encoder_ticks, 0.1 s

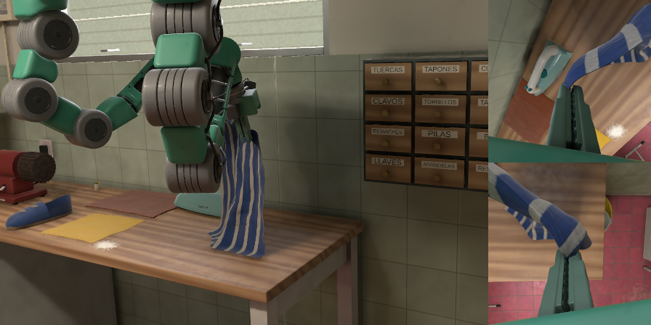R joints -29 -37 50 115 113 143 126, 342 -94 314, 34 0 -94, 33 -94 12, 3. L joints -11 -23 68 84 122 141 64, 467 160 355, 33 -1 -94, -89 -34 -31, 2. Torso joints 511. Base. Camera -844 -1056 579, 76 62 -20, 63 -78 -5
1723,1630,2621,3358,3339,3680,3486,3,1925,1784,2821,3005,3432,3657,2775,2,511,0,0,2048

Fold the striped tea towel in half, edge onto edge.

1807,1707,2612,3258,3384,3674,3434,0,1912,1919,2758,2885,3458,3620,2816,0,511,0,0,2048
